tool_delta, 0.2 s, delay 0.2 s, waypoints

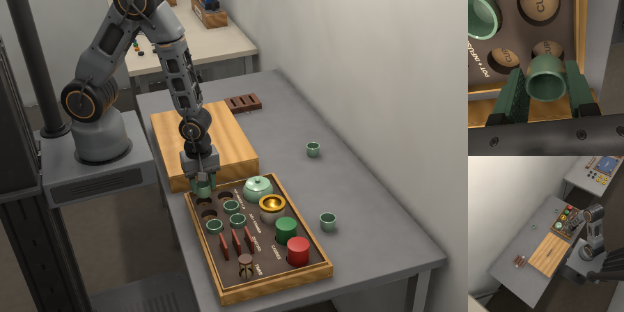R -144 837 1152, 0 100 0, -95 0 -30, 41. Base. Camera 1725, -4 55 84, 100 7 0

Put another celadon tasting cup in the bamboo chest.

R497500512500500503496 B500500500
